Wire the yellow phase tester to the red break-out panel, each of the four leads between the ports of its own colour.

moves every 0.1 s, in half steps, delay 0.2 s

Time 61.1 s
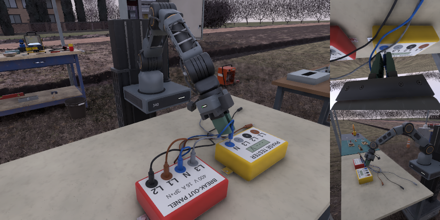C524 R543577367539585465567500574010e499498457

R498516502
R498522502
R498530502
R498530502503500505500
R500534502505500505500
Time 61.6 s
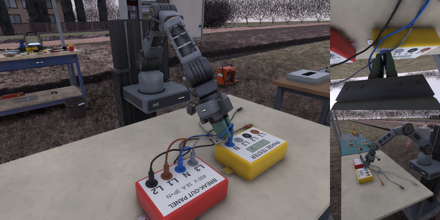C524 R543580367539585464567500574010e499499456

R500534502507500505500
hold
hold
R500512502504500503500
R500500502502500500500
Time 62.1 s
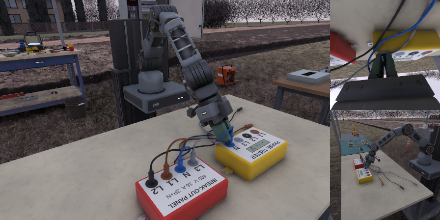C524 R543582367539585464568501574010e499499456

R500498502
hold
hold
R500496502502500500516
hold
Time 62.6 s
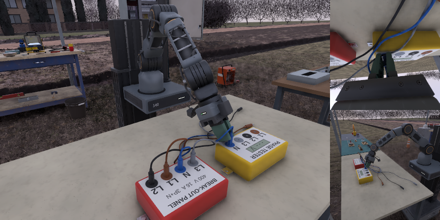C524 R543582367539585464568500574010e499499456

hold
hold
hold
hold
hold
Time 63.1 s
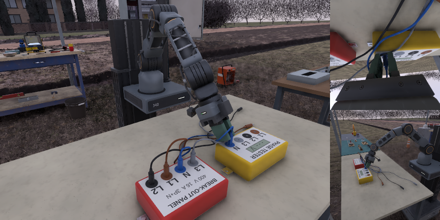C524 R543581367539585465568500574021e499499456

hold
R495492503
R488476510
R480458519504502501500
R475444528510508500500
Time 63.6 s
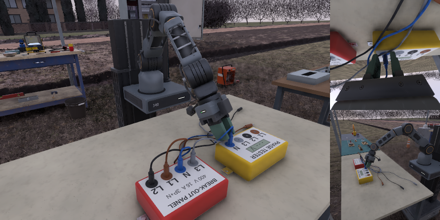C524 R543581368539585465568500574026e499498457

R474438540518514499500
R480440553526520501500
R490448565530522502500
R500462577531522500500
R509480583531522500500
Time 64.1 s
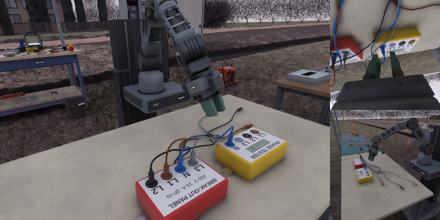C524 R537565379535590474576489564026e495488466

R519494585530522502500
R525502584530522502500
R527506584531522500500
R527508584533522500500
R527508582533522500500
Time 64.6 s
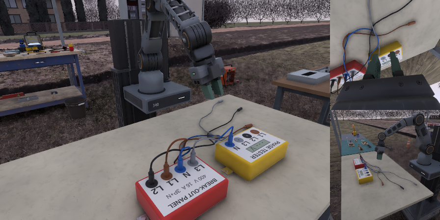C524 R541561402532595493587474541026e494481477

R528508580531522500500
R528506580531522500500
R527506582531522500500
R528506580529522499500
R528506580531520500500
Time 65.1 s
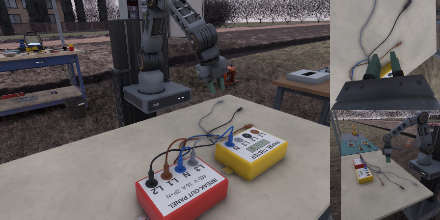C524 R549563425533593514593465512026e495478483

R528506580531520500500
R526506578531522500500
R526506578531522500500
R526506578531522500500
R527506576529522499500
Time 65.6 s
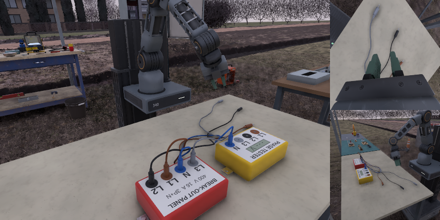C524 R557565447538587532592466482026e496476489

R527508576529522499500
R527510576531520500500
R527516574531520500500
R526528570531522500500
R520546559531522500500
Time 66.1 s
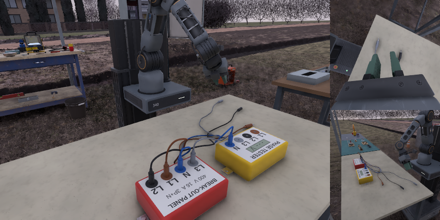C524 R564567468547575546585475454026e497475493

R516562544529522499500
R511566527529522499500
R506560511531522500500
R504550503527520499500
R502536498518516499500
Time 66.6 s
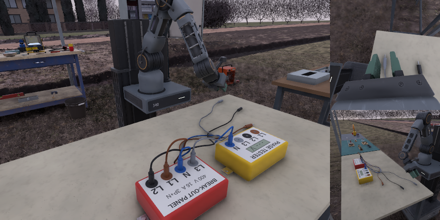C524 R569582481558561555573491432026e505479488

R500522500512510500500
hold
hold
hold
hold
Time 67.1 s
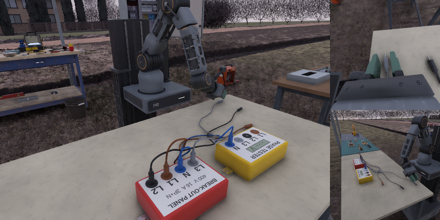C524 R569589481564553556566501425026e512486480

hold
R496518499500502500494
R494532501500504500500
R498530502500504500500
R500522500
hold
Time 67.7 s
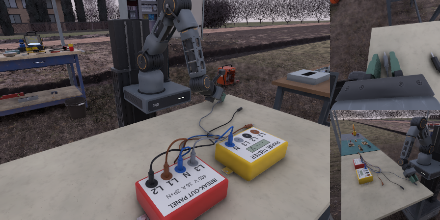C524 R569593481565553555564501423021e513487478

hold
R498500500500500500479
hold
R500500500
hold
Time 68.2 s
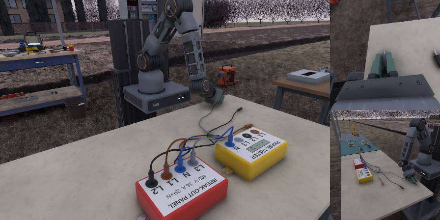C524 R569595481565553554564500423011e515489477

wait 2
R498482498492494499500
R497464493484488499500
R496446487478484500500
R497436481473480501500
R495430475469478502500
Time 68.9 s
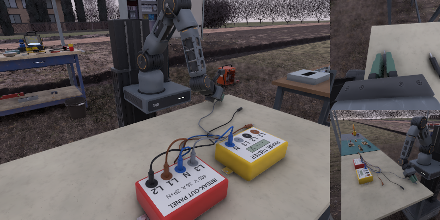C524 R568591480563556554567496426010e512486480

R492430466469478500500
R492436454471478501500
R492446444471476501500
R492458435471476501500
R489468429471478501500
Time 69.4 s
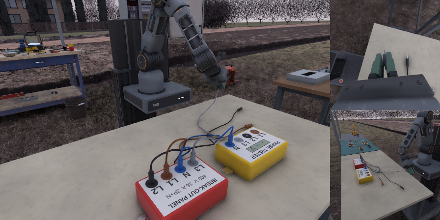C524 R567573472552571548581478445010e500476491

R488480423469478500500
R488492421469478500500
R489500419469478500500
R489502419469478500500
R489504419471478501500
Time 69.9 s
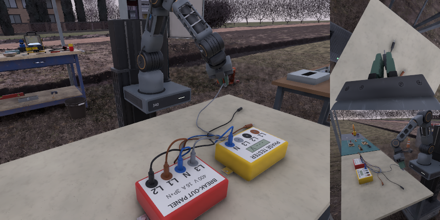C524 R563565452541583536590467473010e498476489

R487504416471478501500
R489504417469478500500
R489504417469478500500
R489504417469478500500
R487504416470478498500
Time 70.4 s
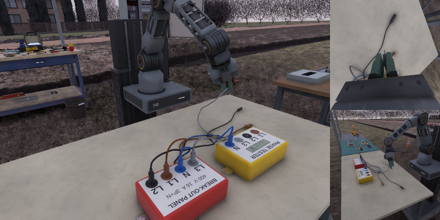C524 R560566429535592520593464503010e500480481

R487504414470478498500
R487504414469480500500
R489504415469480500500
R489504415469478500500
R487502414469478500500
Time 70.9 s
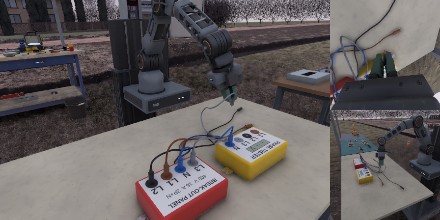C524 R556567407533595502590468530010e502485473

R487504416469478500500
R490508421469478500500
R491514427470478498500
R494524446470478498500
R496534467469480500500
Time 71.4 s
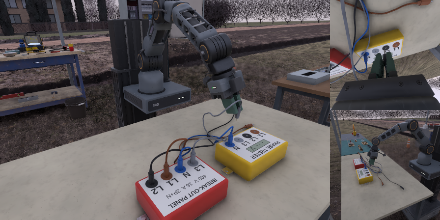C524 R552569382534592480580483558010e502492464

R499530484476482500500
R499522494484488499500
R498512500492494501500
hold
hold
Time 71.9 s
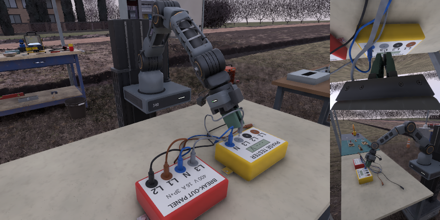C524 R551576373539585465568499573010e502496461

hold
hold
R502504500
R502508500
R502510500
R500510500
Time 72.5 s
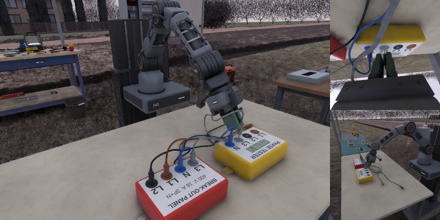C524 R551577373539585465568500574010e502496461

R500514502
R498518502
R500522502
R500530502504500503500
R500530502
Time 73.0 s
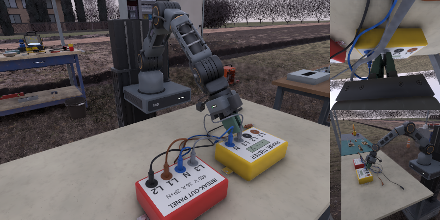C524 R551579373539585464568500574010e502496460

R500534502505500505500
R500530502
hold
hold
R500512502504498503500
R500500502502498500500
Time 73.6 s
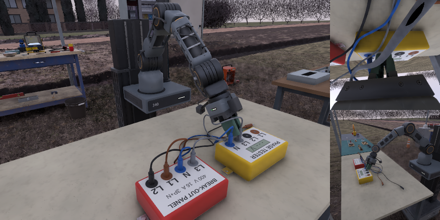C524 R551582373539585463568501573010e503498459

R500498502502500500500
hold
hold
R500498502502500500516
hold
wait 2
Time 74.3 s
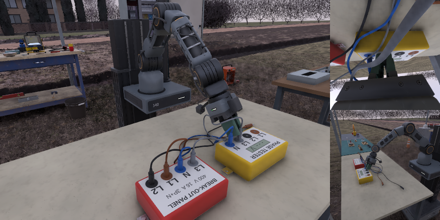C524 R551582373539585464568500574010e503497459

hold
hold
R500498500
R495486505
R488472512
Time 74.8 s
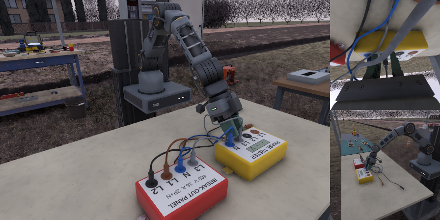C524 R551581373539585465568500574026e503497459

R480458519508506499500
R479450525516512501500
R480446533522516502500
R484448542526518501500
R493454551530520502500
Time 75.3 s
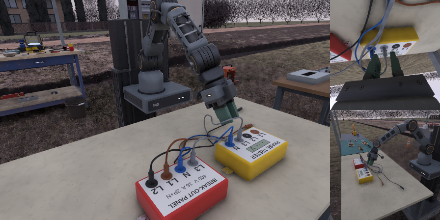C524 R547571378537588469572494569026e500492464

R501462559530522502500
R513476563530522502500
R523488565530520502500
R531498565530520502500
R533504563530520502500
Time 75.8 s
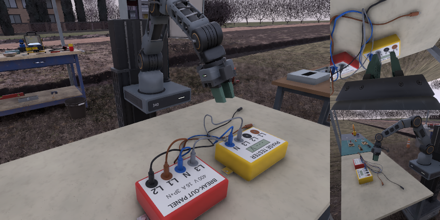C524 R547561392532594486583479552026e498485472

R533506561530522502500
R535508561530522502500
R535508561530520502500
R533508561530520502500
R534508559529520499500
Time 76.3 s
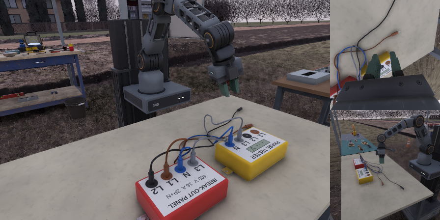C524 R557562411530595509592469523026e501484475

R534508559529520499500
R534506559530520502500
R536508560530522502500
R534508557530522502500
R534506557531520500500
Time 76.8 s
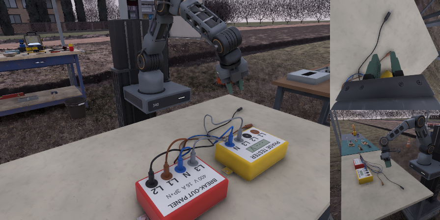C524 R567564428533590529594467495026e505484477

R534508557529520499500
R534510557528520501500
R533516555530522502500
R531524553530522502500
R528534546529520499500
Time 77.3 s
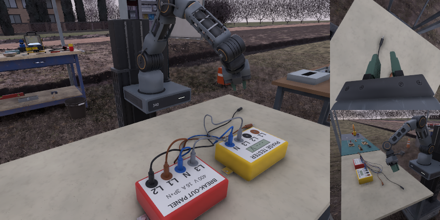C524 R577567444540580545591473467026e508485478

R525544539529520499500
R519552528530520502500
R513556517530522502500
R507554507529522499500
R504546501529520499500
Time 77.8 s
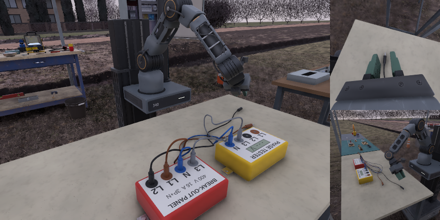C524 R584578454550565557582487444026e514490475

R502534498522516500500
R500524498516512501500
hold
R500502498502502500500
hold
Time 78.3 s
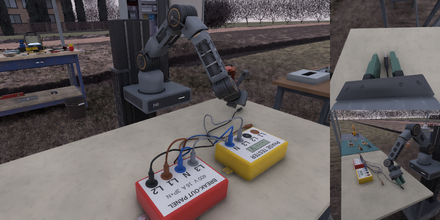C524 R584589455559553561572500430026e518498468

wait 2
R500518502500502500494
R499534504500504500500
R500532502500504500500
R500520500
R500510500
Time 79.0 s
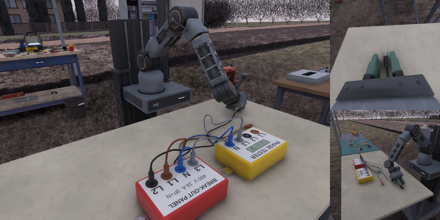C524 R584592455560553560570501429026e519501467

hold
hold
R500500500500500500479
hold
hold
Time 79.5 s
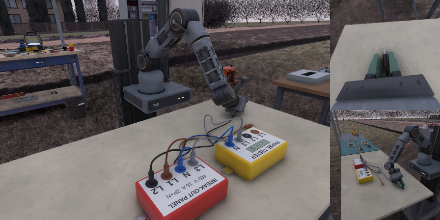C524 R584595455561553559570500428020e520502466

hold
hold
hold
R498486498492494501500
R496472497484488499500
R495456495478484500500
